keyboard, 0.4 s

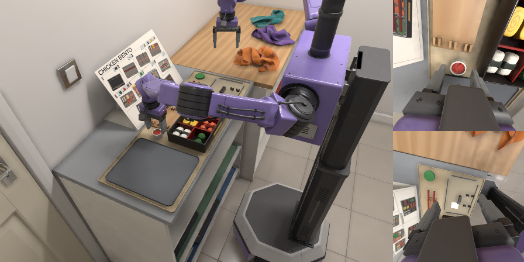R 113 634 1247, 0 100 0, 100 0 -6, 94. L -201 795 859, 0 100 1, 90 0 -44, 60. Base. Camera 850, -3 69 72, 100 4 0

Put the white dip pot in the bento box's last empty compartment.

L> a1 f19
